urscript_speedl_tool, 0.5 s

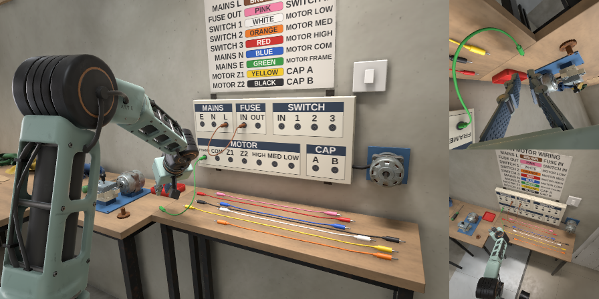R -219 327 865, -38 64 67, -87 0 -50, 18. Base. Camera 412, -1 23 97, 100 6 0

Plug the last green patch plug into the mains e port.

speedl(in_tool([0.008, 0.006, 0.019, -0.11, 0.01, -0.08]), a=5)
rq_move(222)
set_base([0.000, 0.000, 0.000])
